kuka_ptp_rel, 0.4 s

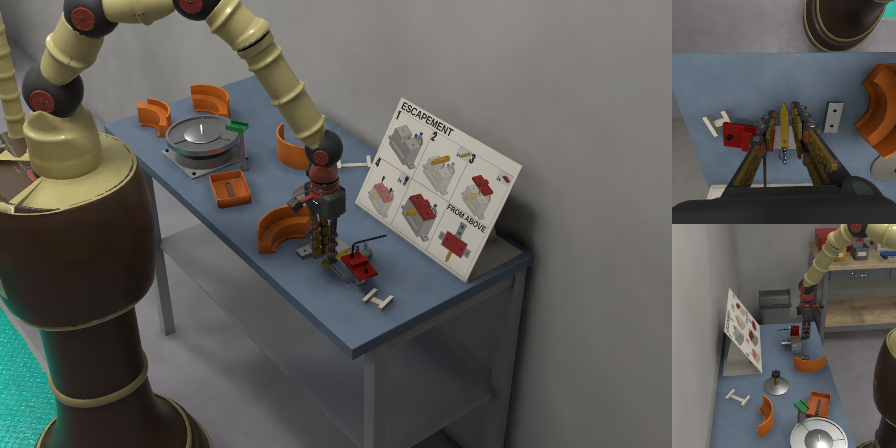R joints 39 33 35 82 1 30 -48, 491 -373 79, 0 1 -100, -14 99 1, 24. Torso joints 389. Base. Camera -356 -1879 1380, 41 71 -58, 86 -51 -1

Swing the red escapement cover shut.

PTP_REL {A1 1.14, A2 0.29, A3 -3.21, A4 -3.25, A5 -0.18, A6 6.06, A7 -26.68}
GRIP(19.0)
